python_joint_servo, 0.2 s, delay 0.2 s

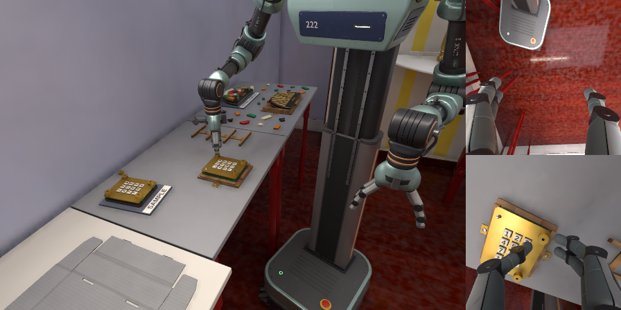R joints -33 39 117 33 -79 149, 259 -368 78, 0 0 -100, -68 -74 0, 34, tips 0 -26 145, 12 25 147, -12 24 147. L joints -28 4 128 4 -100 -75, 263 249 116, 0 0 -100, -21 98 0, 126, tips 0 75 145, 12 -74 147, -12 -74 147. Torso joints 924. Base. Camera 875 346 621, -60 -61 -53, -69 72 -6
right.servo_j([-0.570, 0.684, 2.034, 0.573, -1.373, 2.605])
right.gripper.move(0.034)
right.move_thumb(0.000, -0.026, 0.145)
right.move_index(0.012, 0.025, 0.147)
right.move_middle(-0.012, 0.024, 0.147)
left.servo_j([-0.488, 0.078, 2.227, 0.068, -1.737, -1.309])
left.gripper.move(0.126)
left.move_thumb(0.000, 0.075, 0.145)
left.move_index(0.012, -0.074, 0.147)
left.move_middle(-0.012, -0.074, 0.147)
torso.move(0.924)
base.move(0.000, 0.000, 0.000)

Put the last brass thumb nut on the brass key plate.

right.servo_j([-0.548, 0.671, 2.015, 0.574, -1.386, 2.588])
right.move_thumb(0.000, -0.026, 0.146)
right.move_middle(-0.012, 0.025, 0.146)
left.servo_j([-0.469, 0.068, 2.212, 0.058, -1.747, -1.317])
base.move(0.025, -0.007, -0.001)
